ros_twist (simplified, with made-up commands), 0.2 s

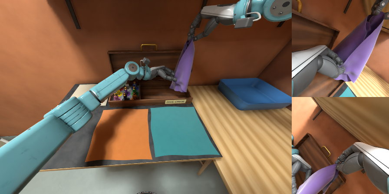R 612 -209 334, 47 25 -85, 74 41 53, 0, tips 14 44 122, 22 53 124, 4 54 124. L 600 -173 157, -43 -83 -34, -89 46 0, 0, tips 16 -44 121, 20 -55 124, 4 -56 124. Base. Head -3 43. Camera 185 -4 427, 73 -4 -68, -5 -100 0

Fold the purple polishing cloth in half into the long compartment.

right_twist: {linear: {x: 0.000, y: 0.000, z: 0.000}, angular: {x: 0.00, y: 0.00, z: 0.00}}
right_gripper: {position: 0.000}
right_thumb: {thumb_x: 0.000, thumb_y: 0.000, thumb_z: 0.000}
right_index: {index_x: 0.000, index_y: 0.000, index_z: 0.000}
right_middle: {middle_x: 0.000, middle_y: 0.000, middle_z: 0.000}
left_twist: {linear: {x: 0.000, y: 0.000, z: 0.000}, angular: {x: 0.00, y: 0.00, z: 0.00}}
left_gripper: {position: 0.000}
left_thumb: {thumb_x: 0.002, thumb_y: -0.012, thumb_z: -0.002}
left_index: {index_x: 0.001, index_y: 0.011, index_z: -0.003}
left_middle: {middle_x: 0.000, middle_y: 0.013, middle_z: -0.004}
cmd_vel: {linear: {x: 0.000, y: 0.000}, angular: {z: 0.00}}
head: {pan: 0.00, tilt: 0.00}
